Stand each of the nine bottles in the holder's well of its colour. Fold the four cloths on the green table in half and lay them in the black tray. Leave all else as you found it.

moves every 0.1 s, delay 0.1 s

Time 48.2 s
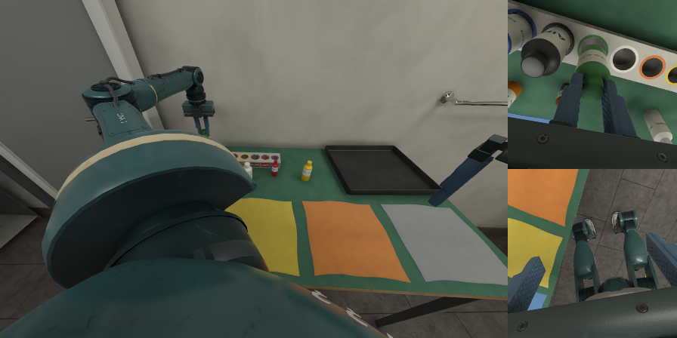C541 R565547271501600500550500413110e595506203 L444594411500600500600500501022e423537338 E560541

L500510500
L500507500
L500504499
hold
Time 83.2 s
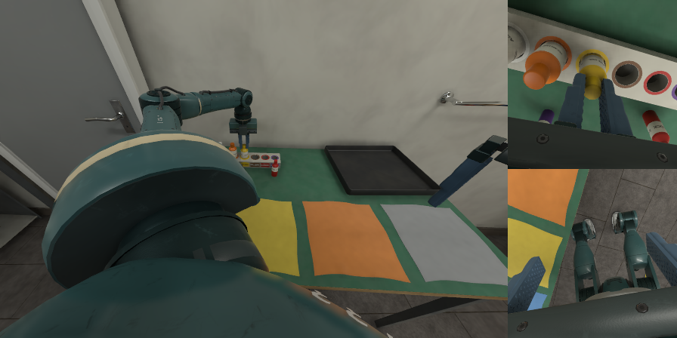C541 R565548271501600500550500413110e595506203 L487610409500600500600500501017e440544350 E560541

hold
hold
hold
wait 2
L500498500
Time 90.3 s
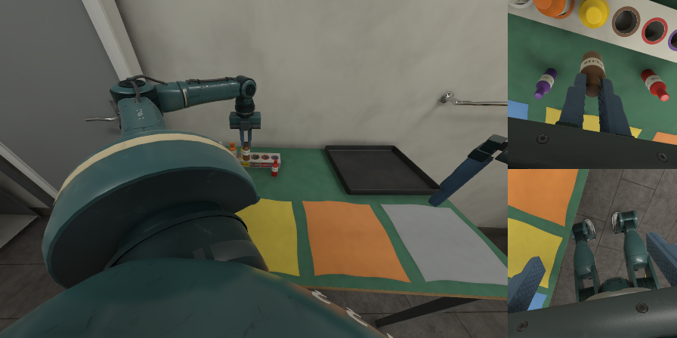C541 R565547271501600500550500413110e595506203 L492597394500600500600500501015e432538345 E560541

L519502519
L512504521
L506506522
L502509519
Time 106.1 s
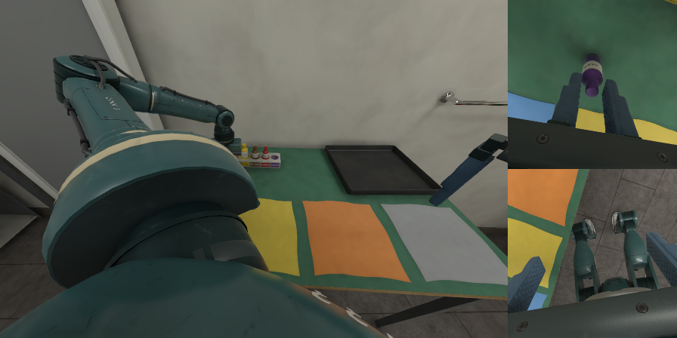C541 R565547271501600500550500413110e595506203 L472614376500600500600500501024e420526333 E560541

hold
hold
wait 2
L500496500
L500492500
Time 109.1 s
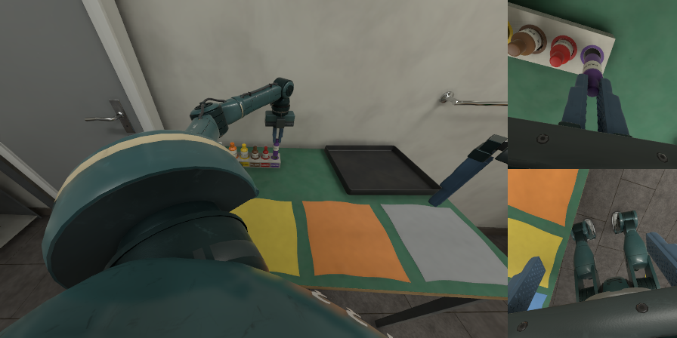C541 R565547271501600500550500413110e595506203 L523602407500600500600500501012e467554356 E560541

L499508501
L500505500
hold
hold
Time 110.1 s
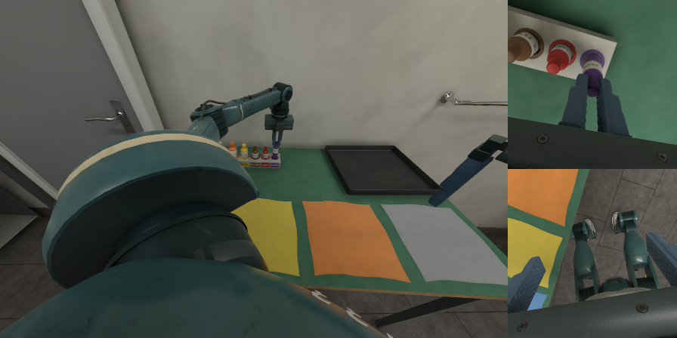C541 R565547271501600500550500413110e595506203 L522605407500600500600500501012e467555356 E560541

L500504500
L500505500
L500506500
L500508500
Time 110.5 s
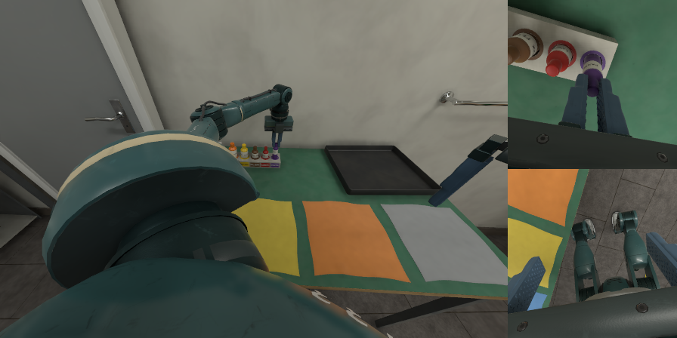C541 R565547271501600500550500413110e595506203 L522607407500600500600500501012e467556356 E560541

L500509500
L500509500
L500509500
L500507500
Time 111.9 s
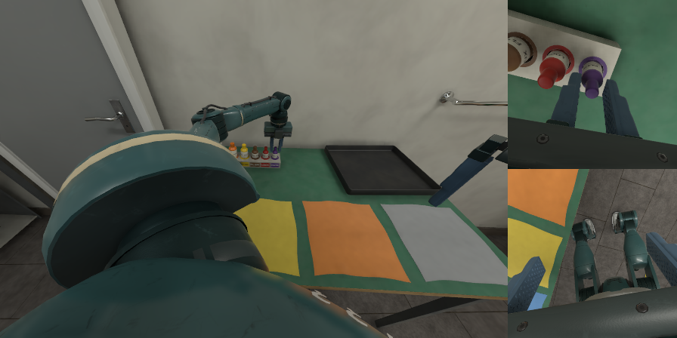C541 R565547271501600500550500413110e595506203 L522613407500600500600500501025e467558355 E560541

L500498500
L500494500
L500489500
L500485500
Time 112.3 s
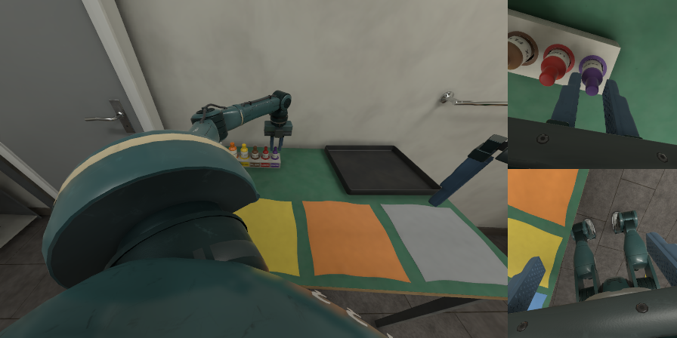C541 R565547271501600500550500413110e595506203 L522611407500600500600500501025e467557355 E560541

L501481499500501500500
R500500500500501500500 L501477496500503500500
R500500499500503500500 L502474492500506500500
R501500499500505500500 L503473487499509500500
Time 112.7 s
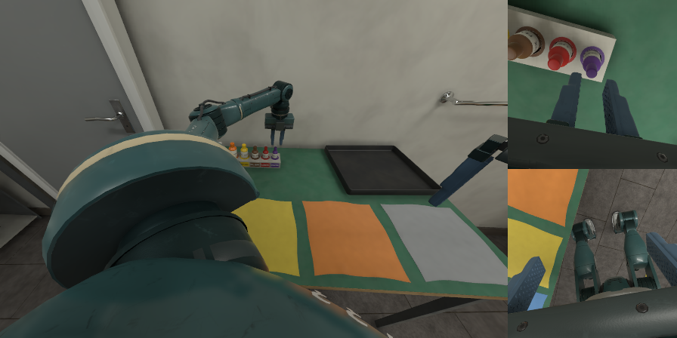C541 R565547271501600500549500413110e595506203 L522602406500600501600500498025e466555356 E560541

R501500500500506501500 L504471482499512500500
R501500501500508501500 L504470479500514500500
R502500501500509500500 L505473478500516500500
R502501501500509500496 L506478479499517500503
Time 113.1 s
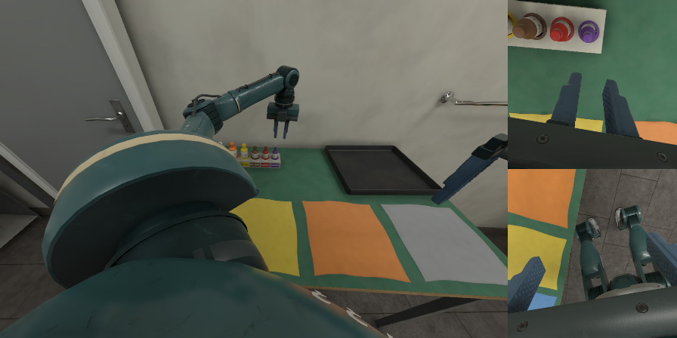C541 R565547271500600500539500408110e595505203 L524589398500600501598500479025e463552356 E560541

R503502502500509500500 L507483479499517500500
R503502502500510500496 L507487480500518501500
R503501502500511500500 L507490480500519500500e498496500
R503502503500512500497 L508491480499519500503e499496500
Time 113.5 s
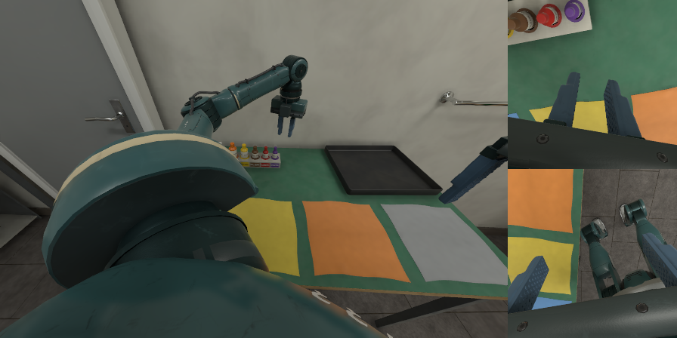C541 R566548272500600500525500403102e595505203 L527582389500600501588500453028e462550356 E560541

R503502504500512500500 L508492481499518500500
R503502504500511500496 L508492480499518500500
R503502503500511500500 L507492480500519500500
R502502502500511500497 L507492480500519500504
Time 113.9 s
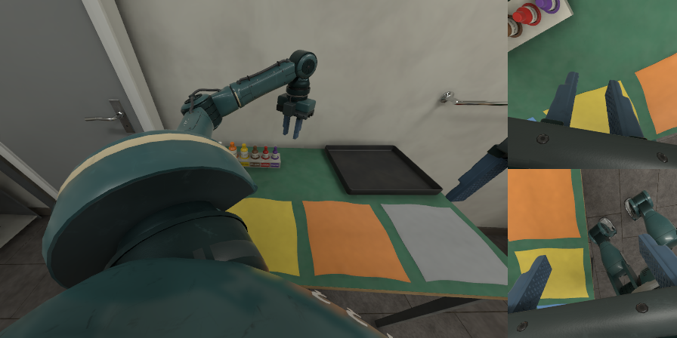C541 R568549273500600500508500400095e594504203 L530578380500600500572500430031e463549356 E560541

R502502503500511500500 L508492481500518500500
R503502503500511500497 L508492481499518500500e505495501
R503502503500511500500 L507492481499518500500e504493501
R503502503500511500496 L507491480500519500504e504492501
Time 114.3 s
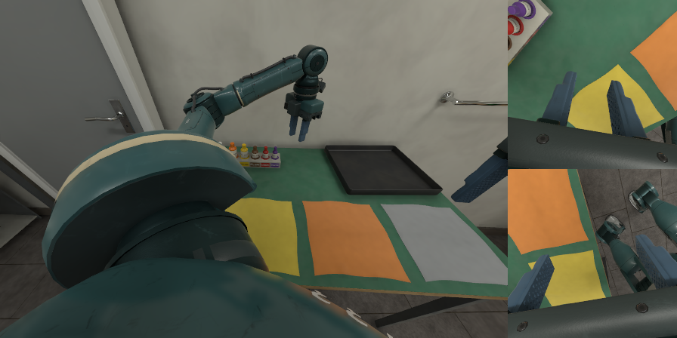C541 R569550274500600500490500400089e594504204 L534575371500600500549500413035e464548356 E560541

R503502503500512500500 L508492480500519500500e506493501
R503502503500512500497 L508492481499518500500e506494501
R503502503500511500500 L507492481499518500500e505492501
R503502503500511500496 L507492481500519500503e506492501
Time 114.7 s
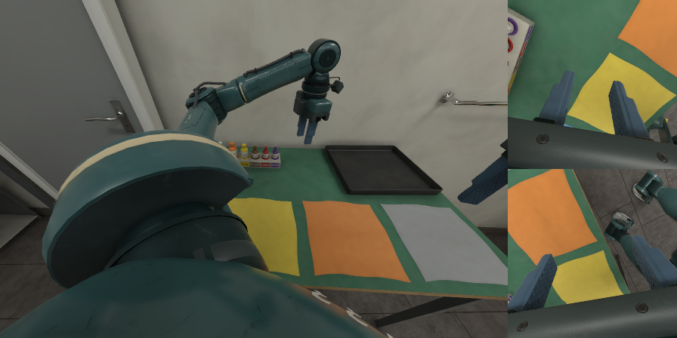C541 R570551276500600500473500404082e593503204 L537571363500600500523500403039e467545357 E560541

R503502503500511500500 L508492480500519500500e507494501
R503503504500511500497e499499500 L508492480499518500500e507491500
R503502504500511500500e496496502 L508491480499518500500e507490500
R503502503500511500497 L507491481500519499504e506491500
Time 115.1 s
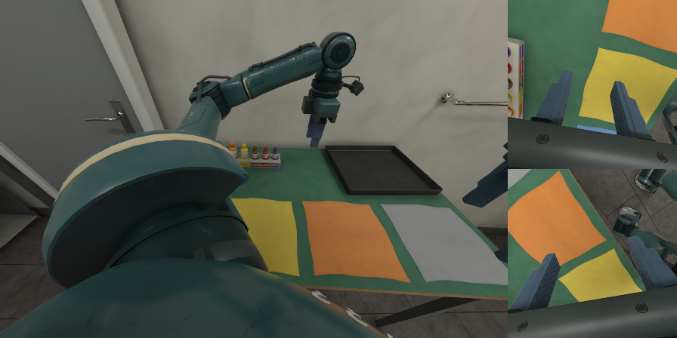C541 R571552277500600500457500410075e593503205 L540568354500600500494500400042e470541357 E560541

R503502503500511499500 L507492481500519500500e506490500
R503502503500512500496 L508492480500518500500e509486499
R503502503500512500500 L508492480500518500500e509488499
R503502503500511500497 L507491481499518500504e508490499
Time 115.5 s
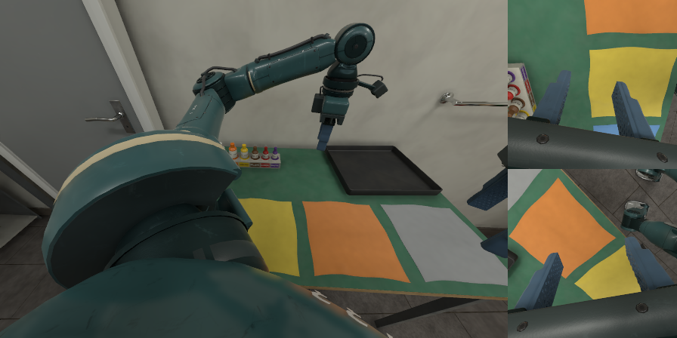C541 R573553279500600500442500419068e592501206 L544564346500600501466501406046e473536357 E560541

R503502503500511500500 L507491481499519500500e509491499
R503502503500511500497 L507492481500519500500e511490498
R503502503500511500500 L508492480500519500500e510489498
R503502503500511500496 L508491480499518500503e510486497
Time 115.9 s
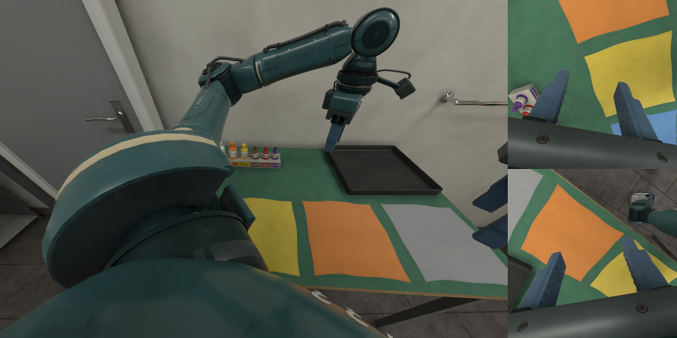C541 R574553280500600500429500430062e591501206 L547560337500600500441500419050e477532356 E560541

R503502503500511500500 L508491481499518500500e511488497
R503502503500511500500 L507492481500518499500e512491497
R503502503500510500500 L506493483500516499500e510492497
R502501503500509500497 L506494485500514500500e508488496
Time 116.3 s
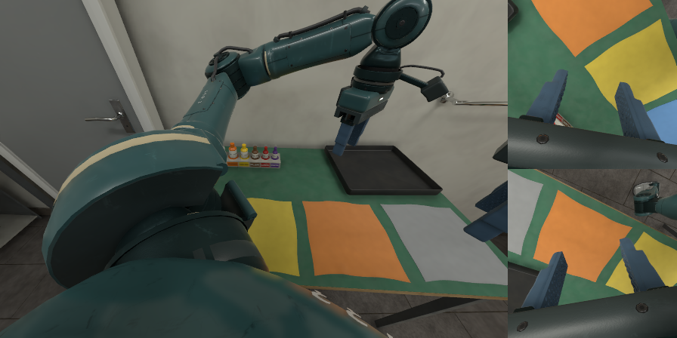C541 R575555281500600500418500443058e590501207 L550557328500600500421500439053e483527355 E560541

R501501502500506500500 L504496490500510500500
R501501501500503500500 L502497494500506500500
R501500500500502500500 L501498497
R500500500
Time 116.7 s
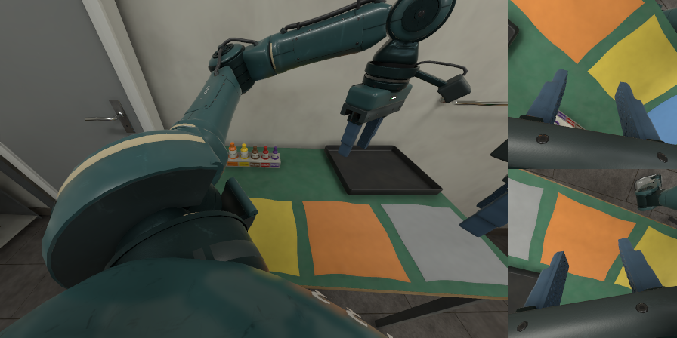C541 R576555282500600500414500450055e590500208 L551555324500600500413500450053e485523354 E560541

hold
hold
B500500502
B499501509
B497503519
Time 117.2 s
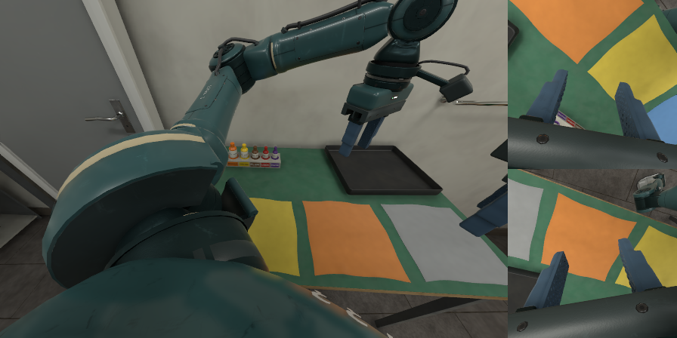C541 R576555282500600500413500450055e590500208 L551555324500600500414500450053e486523354 E560541

B495504528
B494506537
B492507546
B491508554
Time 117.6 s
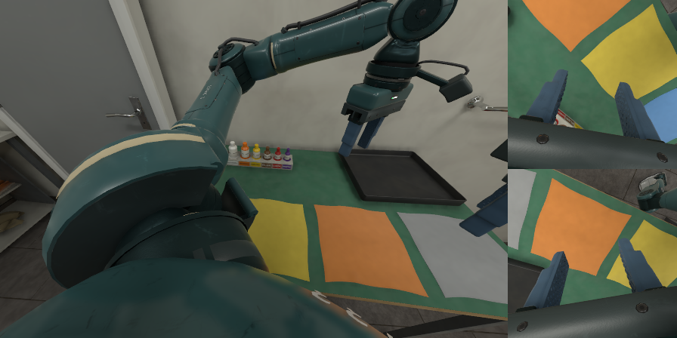C541 R576555282500600500413500450055e590500208 L551555324500600500414500450053e486523354 E560541

B490509561
B489509567
B488510572
B487511575
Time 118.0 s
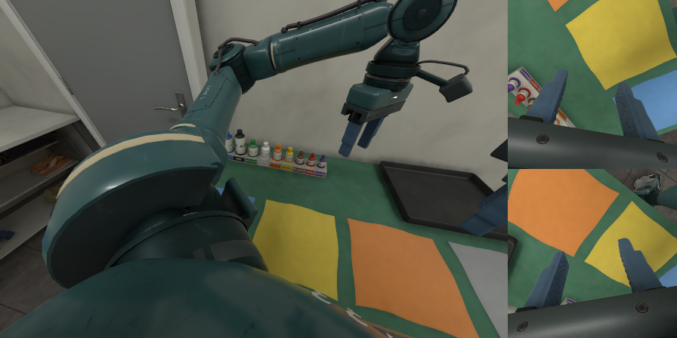C541 R576555282500600500413500450055e590500208 L551555324500600500414500450053e485523354 E560541

B487511578
B486511580
B486511580
B487511578
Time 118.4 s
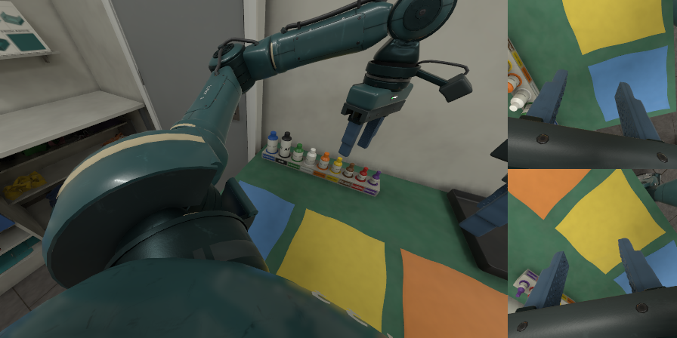C541 R576555282500600500413500450055e590500208 L551555324500600500414500450053e485523354 E560541

B488511576
B488510573
B488509568
L500500499 B489509562
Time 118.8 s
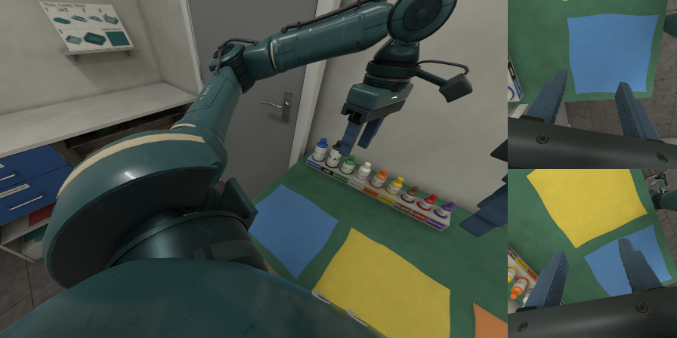C541 R576555282500600500413500450055e589500210 L551555324500600500414500450053e481523353 E560541

B491508556
B493507548
B494506540
B495505531
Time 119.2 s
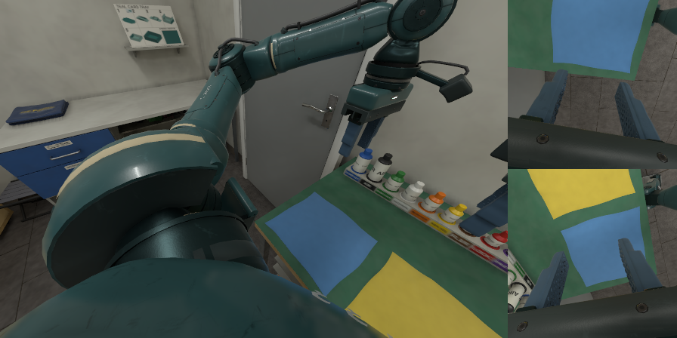C541 R576555282500600500413500450055e590500208 L552555324500600500414500450053e486523353 E560541

B496503522
B498501512
hold
hold
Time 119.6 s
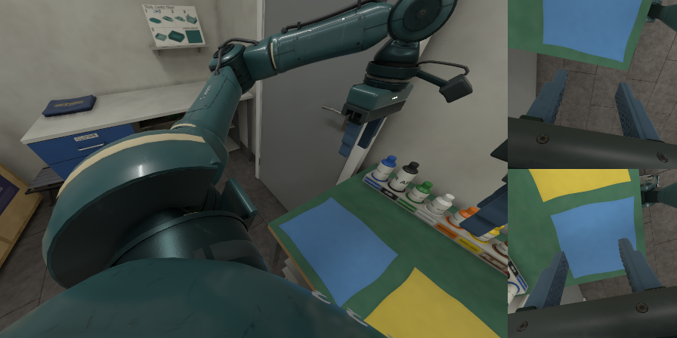C541 R576555282500600500413500450055e590500208 L552555324500600500414500450053e486523354 E560541

hold
hold
hold
R500503500e500503500 L500503500e500503500
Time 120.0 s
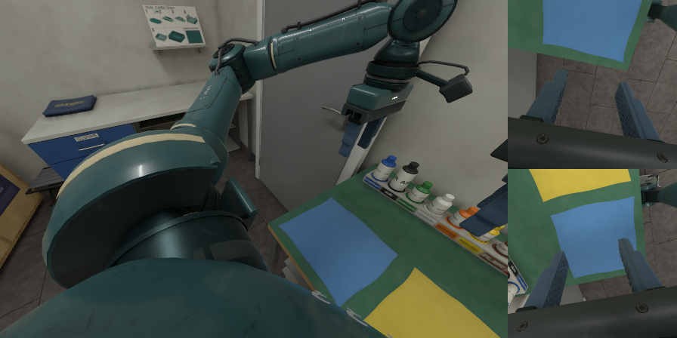C541 R576555282500600500413500450055e590500208 L552555324500600500414500450053e486523354 E560541

R500510500e500510500 L500510500e500510500
R500517500e500517500 L500517500e500517500
R500523500e501521500 L500523500e500521500
R500526500e501522500 L500526500e499523501
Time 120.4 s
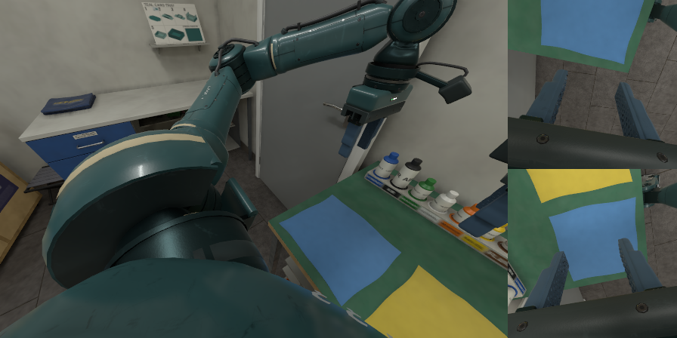C541 R576555282500600500413500450055e590499208 L551555324500600500414500450053e486522354 E560541

R500523500e500521500 L500523500e500522500
R500521500e500521500 L500521500e500521500
R500519500e500521500 L500520500e500520500
R500520500e500521500 L500521500e500521500
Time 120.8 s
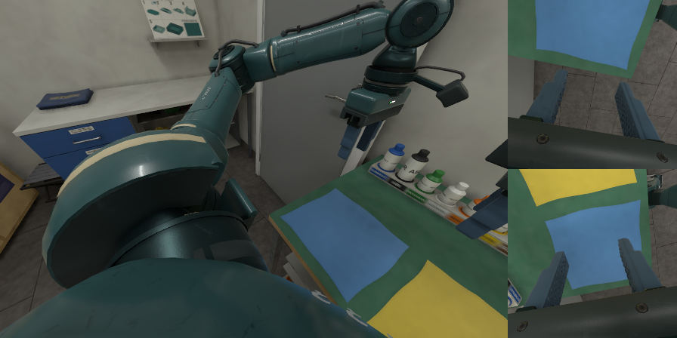C541 R576556282500600500413500450055e590500208 L552556324500600500414500450053e485523354 E560541

R500521500e500521500 L500521500e500521500
R500521500e500521500 L500521500e500521500
R500521500e500521500 L500520500e500521500
R500519500e500520500 L500518500e500520500
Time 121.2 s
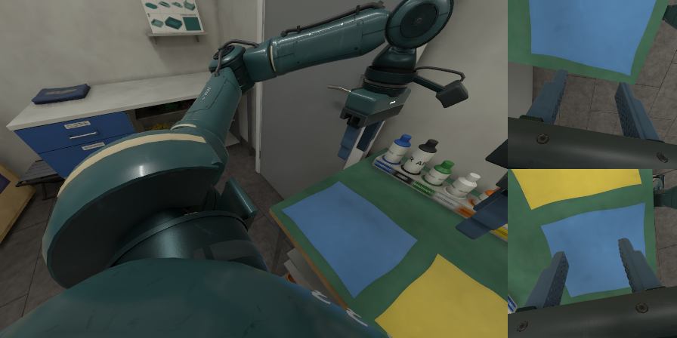C541 R576556282500600500413500450055e590500208 L552556324500600500414500450053e485523354 E560541

R500513500e499518500 L500514500e501517499
R500506500e498510500 L500507500e501510499
hold
hold
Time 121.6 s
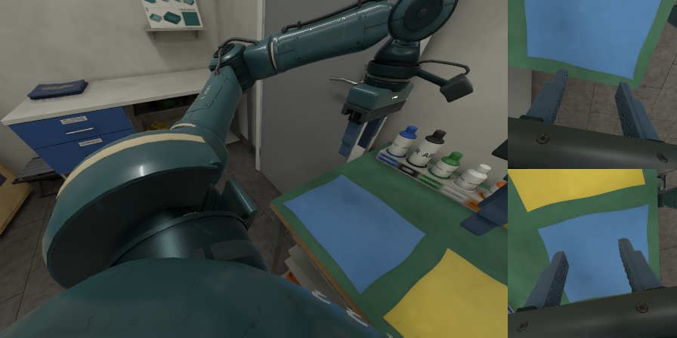C541 R576554282500600500413500450055e590500208 L551554324500600500414500450053e486523354 E560541

hold
hold
E499500
E486502
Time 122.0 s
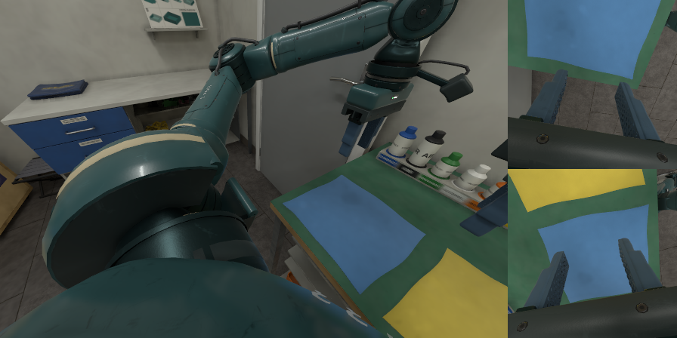C541 R576554282500600500413500450055e590500208 L551555324500600500414500450053e486523354 E560541

E460506
E427512
E396516
E377519
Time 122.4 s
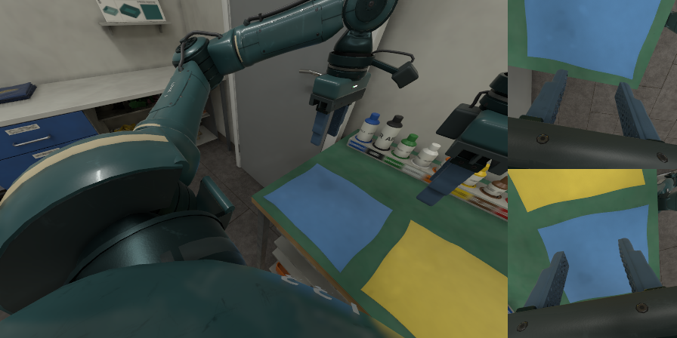C543 R563554297500600500425500434055e592499226 L532554333500600500425500434053e461522349 E549543

E373519
E386517
E413513
E448508
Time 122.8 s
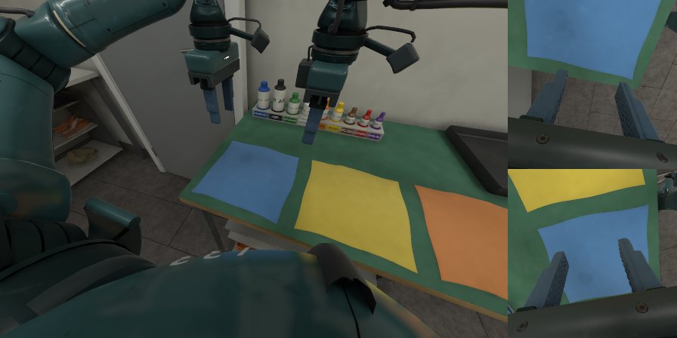C547 R520552321500600500468500405055e579498275 L474552337500600500469500405053e405521315 E519548

hold
hold
hold
hold
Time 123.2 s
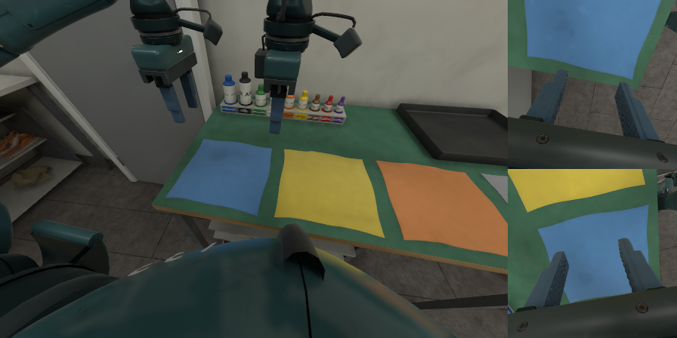C548 R508552323500600500480500402055e573497285 L460552333500600500481500402053e395520303 E512549

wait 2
R499504501 L499504500
R498509501 L498508501
R497516501 L497516502
R495522502 L496523503
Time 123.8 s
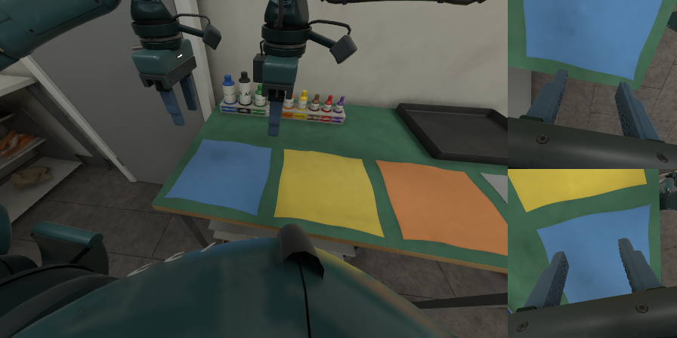C548 R507554324500600500480500402055e573498286 L460554333500600500481500402053e394521303 E512549

R494529503 L494529504
R493534504 L492533504
R492536504 L492535504
R492536503 L493535504e493512496
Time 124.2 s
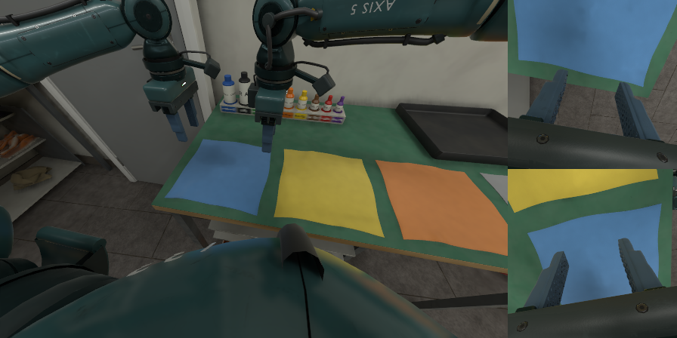C548 R504567325500600500480500402055e571503289 L457567335500600500481500402053e391527302 E512549

R493535503 L493535504e494510496
R493534503 L493534504
R494531502500500499500 L494531503
R496528502 L495528502
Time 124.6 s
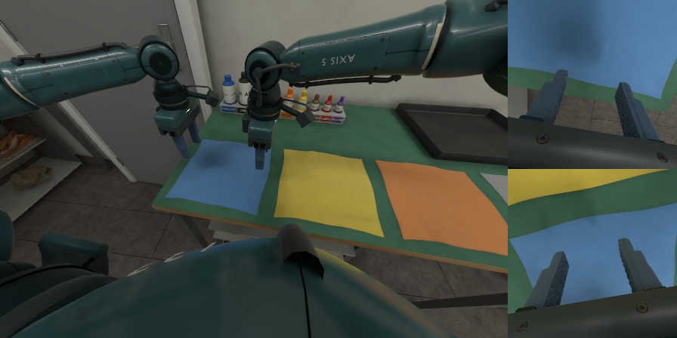C548 R501583326500600500480500402055e567510293 L454583337500600500481500402053e388532300 E512549

R498524501 L497524501
R499521500e497507503 L499521501
R500517500 L500517500
R500514500 L500513500
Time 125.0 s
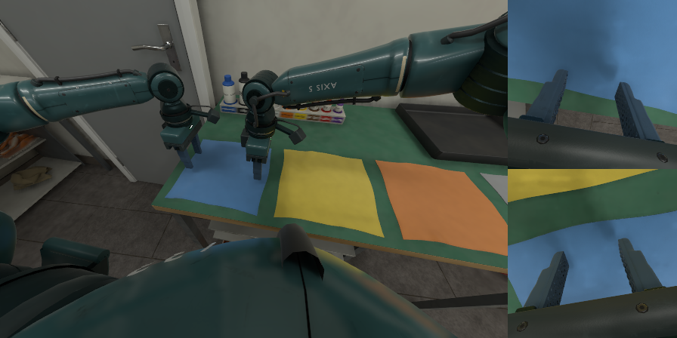C548 R500593327500600500480500402055e565515296 L453593338500600500481500402053e387536299 E512549

R500510500 L500509500
R500505500 L500506500
R500502500
hold
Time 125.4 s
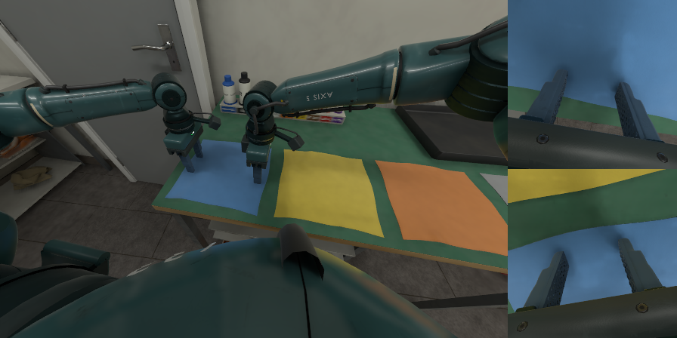C548 R500597327500600500480500402055e564517296 L453597338500600500481500402053e387538300 E512549

hold
R500502500 L500502501
R500504500 L500504501
R500505500 L500505501
R500504500 L500504500
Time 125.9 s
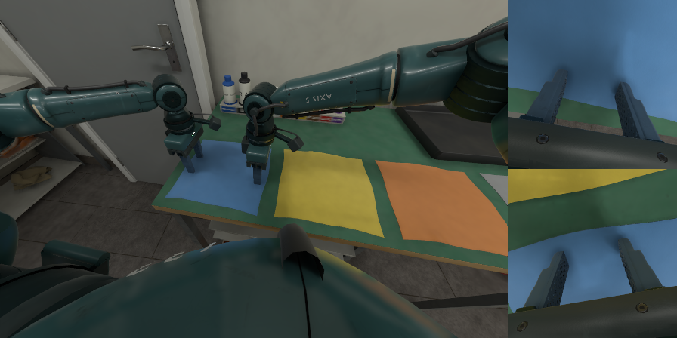C548 R500598327500600500480500402055e564518297 L453598338500600500481500402053e387538300 E512549

R500504500 L500503500500500500503
hold
L500503500499500500503
L500503501500500500497
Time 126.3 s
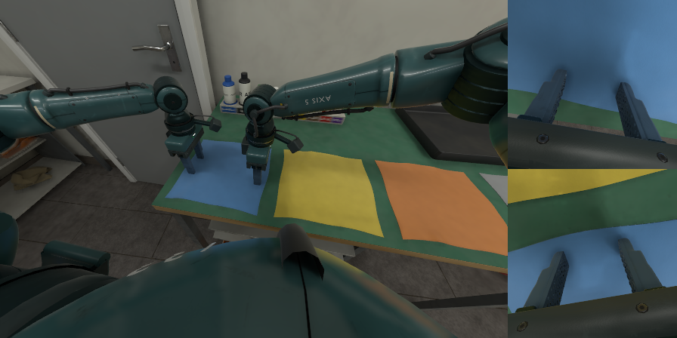C548 R500598327500600500480500402055e564518297 L453598338500600500481500402056e387539300 E512549

hold
L500503501499501500500
L500503500
hold
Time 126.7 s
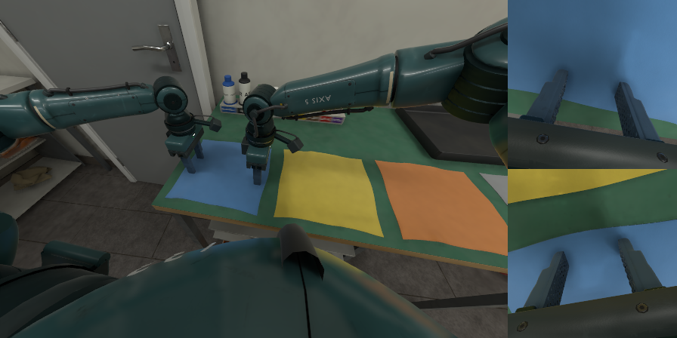C548 R500598327500600500480500402055e564518297 L453598338500600501481501402053e388539300 E512549

hold
R500504500500500500490 L500503500499500500494
R500504500500500500490
hold
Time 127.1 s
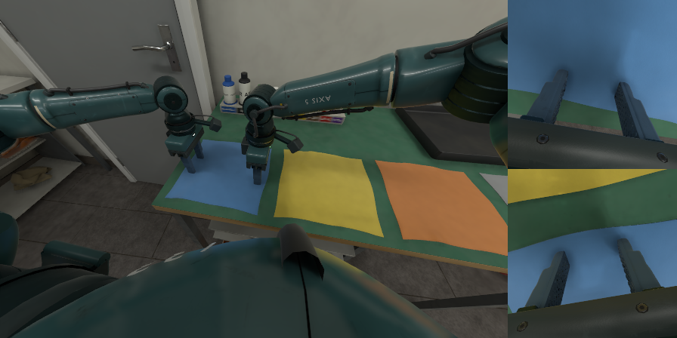C548 R500598327501600500480501402049e564518297 L453598338500600501481501402049e388539300 E512549

hold
R500504500500500501494 L500503499499500500493
R500503500
hold
